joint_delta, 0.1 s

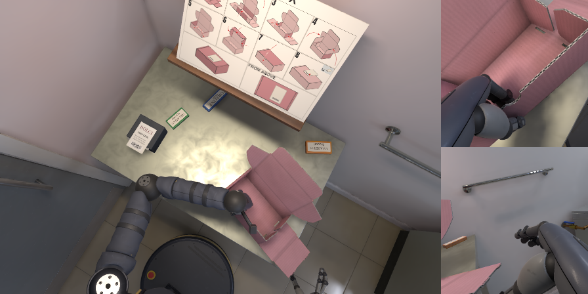R joints -30 31 6 122 -27 -8 110, 463 -289 38, 72 55 -42, 69 -58 42, 96, tips 15 -12 123, 21 106 124, 4 106 126, -13 107 122, -28 105 102. L joints 63 27 -63 100 67 -99 46, 469 66 70, -50 10 -86, -80 32 51, 0, tips 17 -39 125, 23 -53 126, 5 -51 124, -13 -49 122, -28 -51 110. Torso joints 635. Base. Camera 434 114 1231, 17 13 -98, 63 -78 0

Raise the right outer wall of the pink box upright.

R501473481521486475481500t500500500i500500499m500500500r500500500l500500500 L489512495529473517511500t501477490i497514494m499503499r500500500l500500500 B500500500
